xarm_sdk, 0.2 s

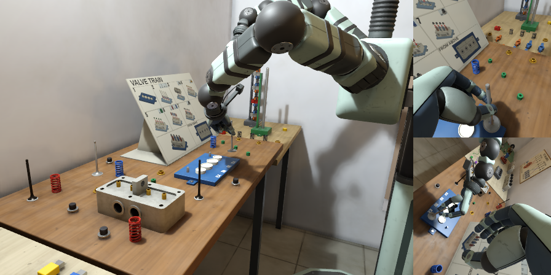R 471 89 302, 0 1 -100, 0 100 1, 30, tips 13 18 104, 18 61 105, 3 61 105, -10 62 102. L 412 216 106, -39 -55 -74, -88 46 12, 0, tips 13 -32 104, 14 -47 105, 5 -37 60, -8 -34 53. Base. Camera -26 1038 350, 52 -81 -27, -84 -55 3
right.set_servo_cartesian([470.8, 89.5, 301.7, 179.6, 0.1, -179.9])
right.set_gripper_position(313)
right.move_thumb(12.9, 18.4, 103.8)
right.move_index(17.7, 60.7, 105.2)
right.move_middle(3.4, 60.7, 104.9)
right.move_ring(-10.4, 61.6, 102.3)
left.set_servo_cartesian([412.3, 216.1, 106.0, 170.4, -41.4, -111.3])
left.set_gripper_position(0)
left.move_thumb(12.7, -31.6, 104.3)
left.move_index(13.6, -46.7, 105.0)
left.move_middle(5.2, -37.0, 59.6)
left.move_ring(-8.4, -33.9, 53.1)
base.move(0.0, 0.0, 0.0)

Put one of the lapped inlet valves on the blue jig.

right.set_servo_cartesian([470.7, 89.4, 301.6, 179.6, 0.1, -179.9])
right.set_gripper_position(314)
right.move_thumb(13.0, 18.1, 103.9)
right.move_index(17.6, 60.9, 105.2)
right.move_middle(3.4, 60.9, 104.9)
right.move_ring(-10.5, 61.3, 102.3)
left.set_servo_cartesian([424.4, 267.3, 107.0, 167.7, -40.9, -109.5])
left.move_thumb(12.9, -33.8, 103.6)
left.move_index(13.8, -44.4, 104.5)
left.move_middle(5.2, -36.9, 59.4)
left.move_ring(-8.4, -34.0, 53.0)
